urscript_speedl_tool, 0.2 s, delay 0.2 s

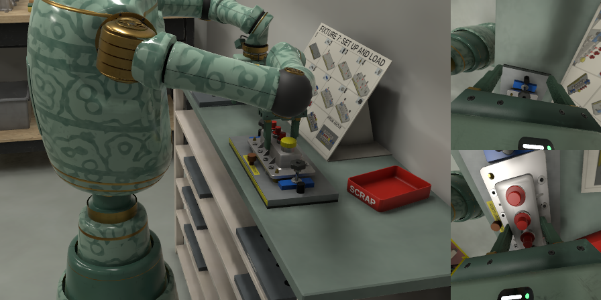R 153 615 1380, 0 100 0, 97 0 23, 56. L 89 573 1585, -2 100 0, 97 1 23, 92. Base. Camera 691, 1 42 91, 100 -3 0

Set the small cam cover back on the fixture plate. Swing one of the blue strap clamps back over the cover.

speedl(in_tool([0.000, 0.000, 0.000, 0.00, 0.00, 0.00]), a=5) # right
rq_move(32) # right
speedl(in_tool([0.000, 0.000, 0.000, 0.00, 0.00, 0.00]), a=5) # left
rq_move(41) # left
set_base([0.000, 0.000, 0.00])
